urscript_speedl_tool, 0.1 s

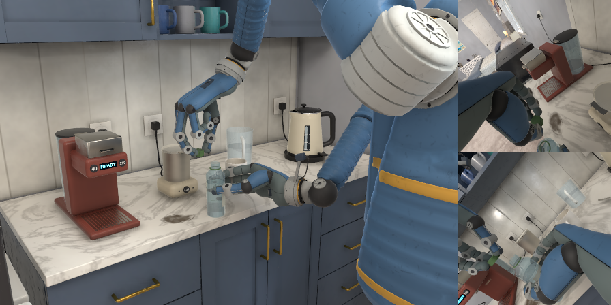R -36 449 1203, -98 14 -13, -13 0 99, 50, tips 27 34 198, 37 110 200, 7 111 200, -22 110 194. L -95 323 1191, -1 100 0, 86 1 51, 22, tips 26 -48 198, 42 -96 200, 11 -97 200, -18 -69 90. Camera 545, 0 28 96, 100 1 0

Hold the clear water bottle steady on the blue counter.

speedl(in_tool([0.000, 0.000, 0.000, 0.00, 0.00, 0.00]), a=5) # right
rq_move(196) # right
set_thumb([0.000, 0.000, 0.000]) # right
set_index([0.000, 0.000, 0.000]) # right
set_middle([0.000, 0.000, 0.000]) # right
set_ring([0.000, 0.000, 0.000]) # right
speedl(in_tool([-0.049, 0.098, -0.001, 0.02, 0.02, -0.66]), a=5) # left
rq_move(243) # left
set_thumb([0.000, 0.000, 0.000]) # left
set_index([0.000, 0.000, 0.000]) # left
set_middle([0.000, 0.000, 0.000]) # left
set_ring([0.000, 0.000, 0.000]) # left
